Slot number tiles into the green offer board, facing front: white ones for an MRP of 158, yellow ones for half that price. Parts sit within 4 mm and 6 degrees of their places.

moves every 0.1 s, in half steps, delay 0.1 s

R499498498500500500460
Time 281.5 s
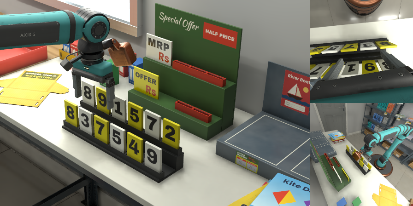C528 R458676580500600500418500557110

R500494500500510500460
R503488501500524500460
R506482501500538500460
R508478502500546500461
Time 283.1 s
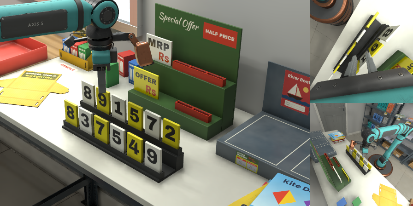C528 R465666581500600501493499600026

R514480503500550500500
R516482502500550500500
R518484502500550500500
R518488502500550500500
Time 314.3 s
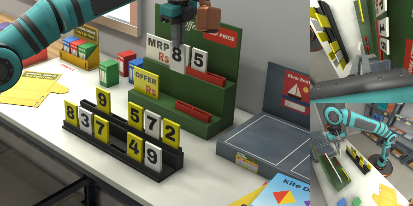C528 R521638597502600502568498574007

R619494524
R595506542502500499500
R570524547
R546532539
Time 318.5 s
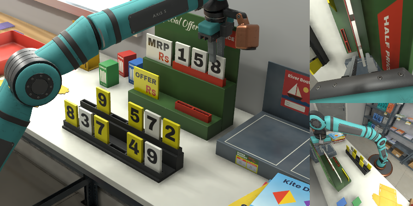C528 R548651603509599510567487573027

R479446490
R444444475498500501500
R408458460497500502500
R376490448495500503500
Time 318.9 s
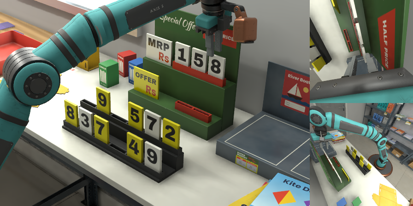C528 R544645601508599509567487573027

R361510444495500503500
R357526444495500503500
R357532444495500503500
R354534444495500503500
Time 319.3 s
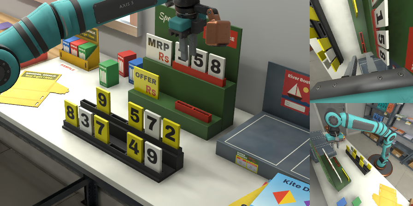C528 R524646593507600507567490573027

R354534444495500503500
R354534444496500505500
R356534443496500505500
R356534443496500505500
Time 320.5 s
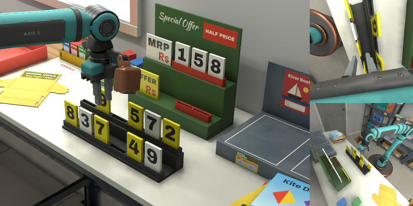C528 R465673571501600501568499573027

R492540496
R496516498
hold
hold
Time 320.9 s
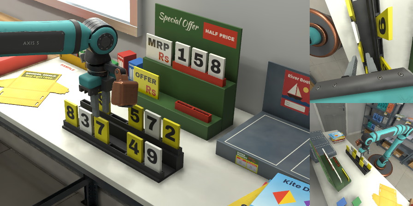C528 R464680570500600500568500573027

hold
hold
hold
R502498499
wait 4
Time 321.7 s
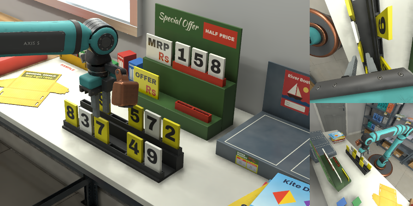C528 R464680570500600500568500573027

R497512499
R496526498
R496540498
R497540499
R497530499
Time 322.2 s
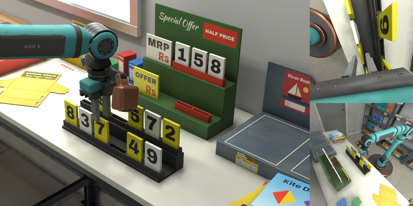C528 R464684570500600500568500573027

hold
hold
R497500499500500500474
hold
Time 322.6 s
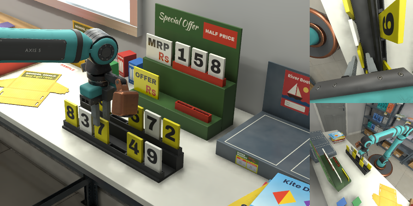C528 R464688570500600500568500573025

hold
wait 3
R499476498
R499450498
R499412498
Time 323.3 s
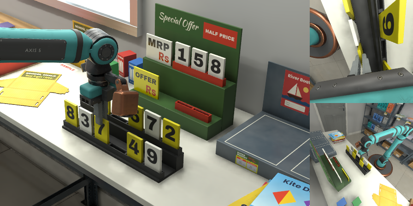C528 R464687570500600500568500573007

R497382499
R497364499
R498354501502500499500
R504352507
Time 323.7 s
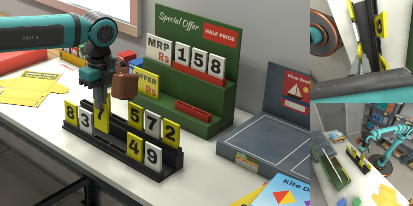C528 R464672570500600500568500573007

R516358516
R540390538502500499500
R566432559
R596480568
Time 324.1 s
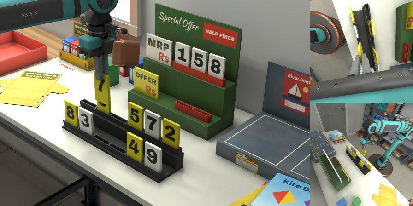C528 R466651572501600501568499573007

R614516566502500499500
R626538555
R628548544
R629552539
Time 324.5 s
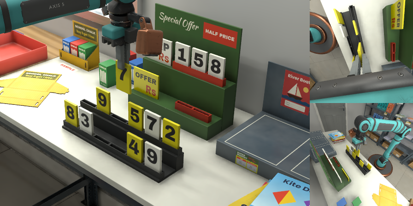C528 R482650582501600501568499573007

R629554539502500496500
R628552544
R627548550
R622538563
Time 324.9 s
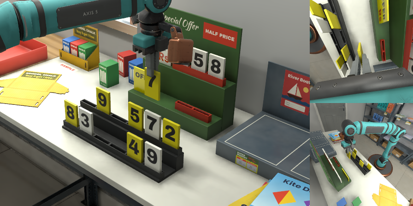C528 R503658588501600502568498574007

R609530574
R584532571
R557538556
R529534533
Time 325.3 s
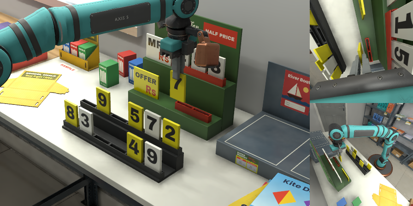C528 R521664598502600502568497573007

R512522514502500499500
hold
hold
hold
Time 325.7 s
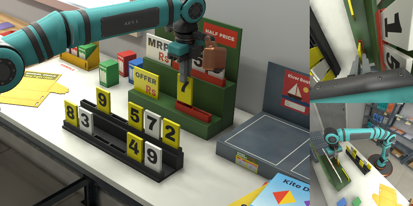C528 R525669602502600502568497573007

hold
R498500501
R498504501502500499500
R499508503
R500510500
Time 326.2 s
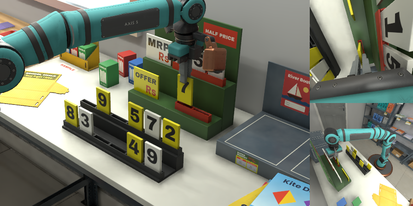C528 R525670603502600503568496573007

R500512500
R497512499
R497512499
R497512499
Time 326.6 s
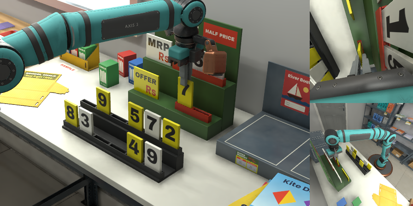C528 R526672603502600503568496573007

R497512499
R497512499
R497512499
R497512499
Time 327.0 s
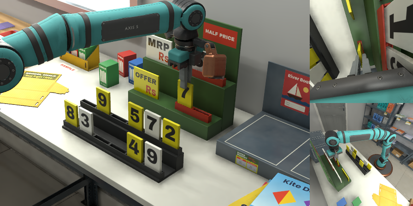C528 R526674603503600503568496573007

R497512499
R497512499
R497510499
hold
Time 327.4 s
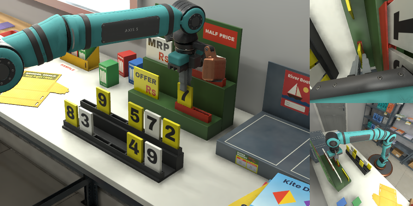C528 R526677603503600503568496573007

hold
hold
R498500501500500500519
hold
hold
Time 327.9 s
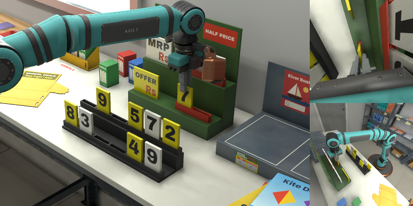C528 R526677603503600503568496573017

hold
R494486499
R491460497
R471436493
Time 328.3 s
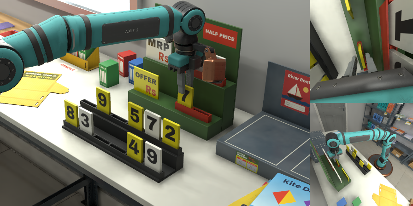C528 R526677603503600503568496573026

R436428487
R398436484498500501500
R369454480
R354470480497500502500
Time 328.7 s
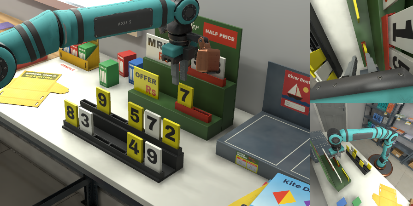C528 R519668602503600503568496573026

R349480479497500502500
R346484478
R346486478497500502500
R346490478
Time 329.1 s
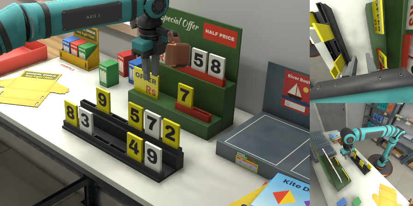C528 R496665599502600502568498573026

R349498479498500504500
R361510480
R391528484
R425538488
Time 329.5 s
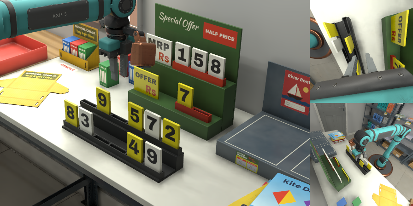C528 R471665596501600500568499573026

R459534493
R481522496
hold
hold
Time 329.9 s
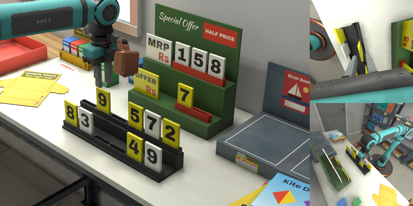C528 R464670595500600500568500573026

hold
hold
R497512499
R497526499
R497538499
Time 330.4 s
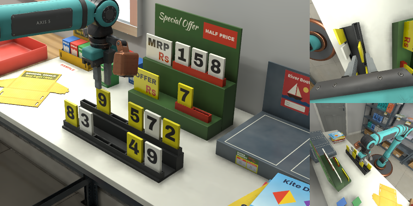C528 R464671595500600500568500573026

R499538498
R499528498
hold
hold
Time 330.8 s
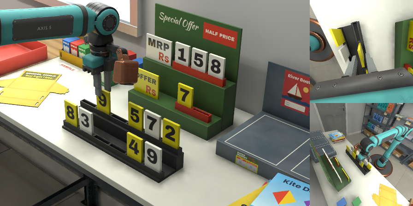C528 R464677595500600500568500573026

R497500499499500498474
hold
hold
hold
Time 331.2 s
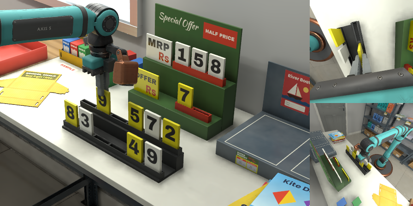C528 R464677595500600500568500573007

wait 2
R499476498
R500450500
R502412503
R508390509
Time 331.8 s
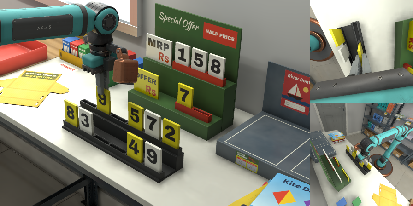C528 R464675595500600500568500573007

R534402530
R567430546
R602466538503500501500
R624492513
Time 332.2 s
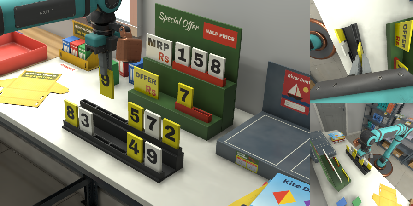C528 R470659599501600500568500573007

R635504479
R637508456502500496500
R636510445
R634510442
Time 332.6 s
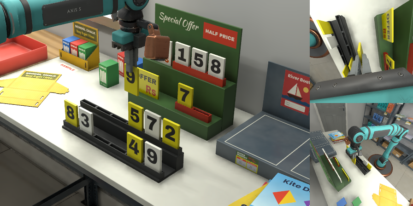C528 R488660598500600501568499573007

R633510440501500497500
R632510443
R634512449
R636510462501500497500
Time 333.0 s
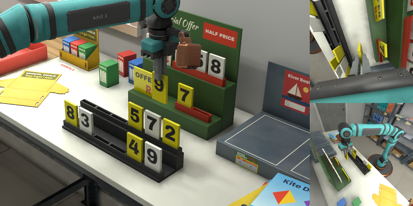C528 R509662589501600502568498574007

R631510494
R620510528
R592522544502500499500
R562534545
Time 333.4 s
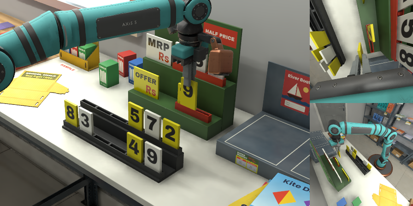C528 R529664586502600502568497574007

R532532529502500499500
R513520516
R502508506
hold
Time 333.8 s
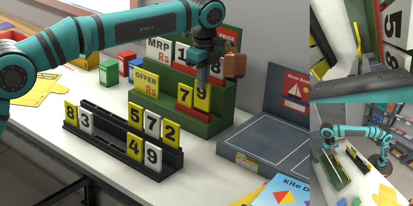C528 R538669591502600503568497574007

hold
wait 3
R497498499
R497502499
R496508498
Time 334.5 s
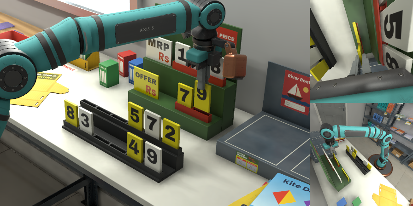C528 R538669592502600503568497574007

R496510498
R496512498
R497512499
R498512501
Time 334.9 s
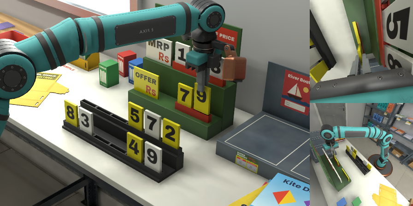C528 R538672591502600503568497574007

R498512501
R497512499
R497512499
R497512499
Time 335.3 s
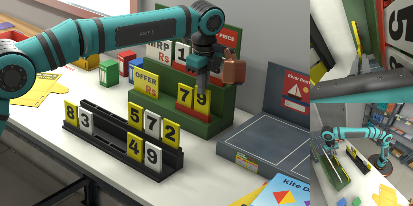C528 R538674592502600503568497574007

R497512499
R497512499
R497512499
R497508499
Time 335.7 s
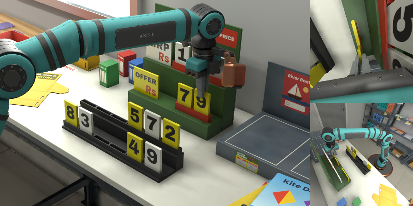C528 R538676592502600503568497574007

hold
hold
hold
R497498499502500499519
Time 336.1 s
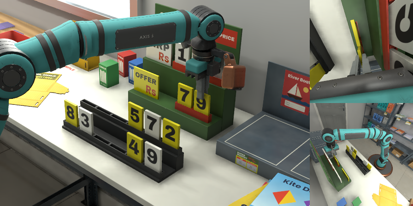C528 R538677592502600503568496574007

hold
hold
hold
R497492499
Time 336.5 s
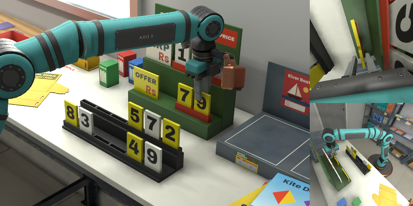C528 R538677592503600503568496574026

R497470499
R493442497
R483410492
R468388485
